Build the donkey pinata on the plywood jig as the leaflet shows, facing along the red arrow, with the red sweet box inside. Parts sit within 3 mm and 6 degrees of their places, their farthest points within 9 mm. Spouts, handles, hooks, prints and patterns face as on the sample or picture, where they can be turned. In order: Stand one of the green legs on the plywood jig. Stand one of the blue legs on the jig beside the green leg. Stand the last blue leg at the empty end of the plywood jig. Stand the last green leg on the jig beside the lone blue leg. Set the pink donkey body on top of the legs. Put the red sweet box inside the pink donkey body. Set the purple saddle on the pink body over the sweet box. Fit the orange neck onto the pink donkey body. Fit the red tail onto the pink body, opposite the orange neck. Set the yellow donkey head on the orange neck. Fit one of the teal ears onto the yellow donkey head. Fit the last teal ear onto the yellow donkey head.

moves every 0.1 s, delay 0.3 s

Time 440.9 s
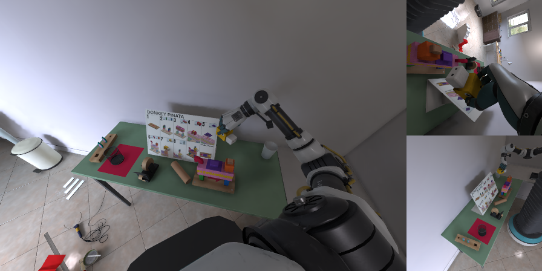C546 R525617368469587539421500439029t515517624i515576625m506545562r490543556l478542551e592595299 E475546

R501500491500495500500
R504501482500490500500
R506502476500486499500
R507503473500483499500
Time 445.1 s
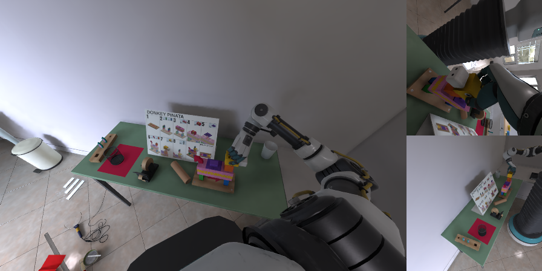C546 R532631339454588511478501403028t515517624i515576625m506545562r490543556l478542551e599593292 E475546

R499503499t502529492i503472492
R499504499
R499506499500501501500
R498507499
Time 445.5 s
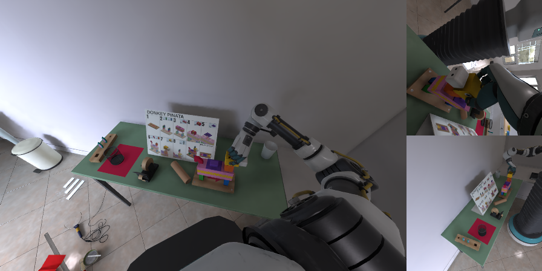C546 R532631338454588511478501403028t515517624i516576625m506545562r490543556l478542551e599593292 E475546

R499506500500500500500
R498506500
R498506500
R499506500
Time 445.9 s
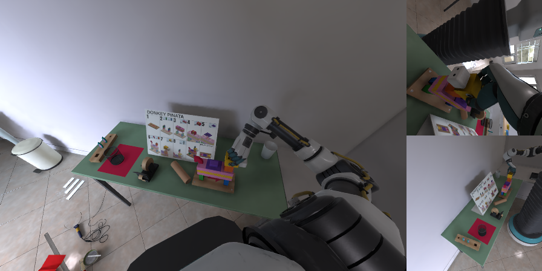C546 R532634338453587512477501403029t514517624i514576625m506545562r490543556l478542551e598594292 E475546

R499508500
R499509500
R499510500
R499511501
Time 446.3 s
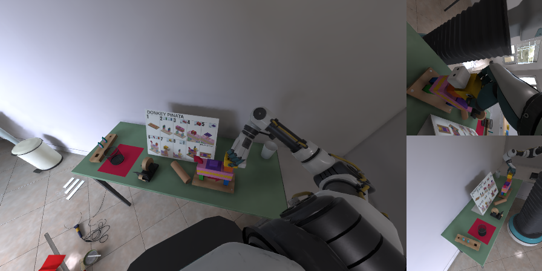C546 R532635339453587512477501403029t513517624i514576625m506545562r490543556l478542551e598595292 E475546

R499499501500500500500
hold
R497500501500500499500
Rt504529493
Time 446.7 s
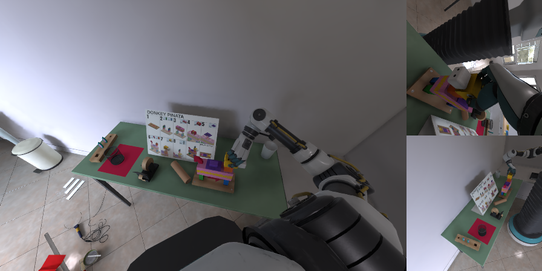C546 R532637339452587511478501403029t511517624i514576625m506545562r490543556l478542551e597596292 E475546

hold
hold
R499501500t503526494i504474494
R499500500t501512498i502488498
